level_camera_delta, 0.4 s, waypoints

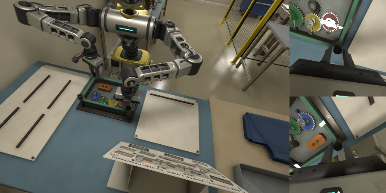R -230 604 639, 0 100 0, -82 0 58, 33. L -19 604 411, 0 100 0, 99 0 -12, 33. Base. Camera 692, 8 77 63, 99 -11 0

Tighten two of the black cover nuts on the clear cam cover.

R500500500500432500500 L500500500500432500500 B500500500
